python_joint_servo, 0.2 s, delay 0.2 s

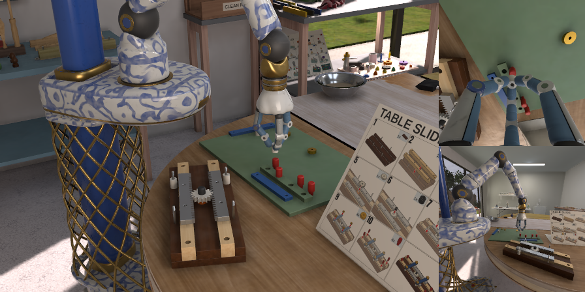R joints 4 39 -5 113 8 29 -21, 481 -57 851, 0 1 -100, 99 11 0, 11, tips 0 -14 146, 12 7 146, -12 6 146. Torso joints 570. Base. Camera 937 -1207 1426, -43 80 -42, 89 45 -4
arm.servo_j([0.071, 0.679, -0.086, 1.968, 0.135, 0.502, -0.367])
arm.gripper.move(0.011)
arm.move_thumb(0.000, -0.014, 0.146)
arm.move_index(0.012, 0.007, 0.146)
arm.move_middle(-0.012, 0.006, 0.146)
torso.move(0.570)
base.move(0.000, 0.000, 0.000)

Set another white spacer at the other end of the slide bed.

arm.servo_j([0.284, 0.709, -0.085, 1.838, 0.101, 0.605, -0.550])
arm.gripper.move(0.000)
arm.move_thumb(0.000, -0.007, 0.142)
arm.move_index(0.001, 0.001, 0.140)
arm.move_middle(-0.001, 0.001, 0.140)
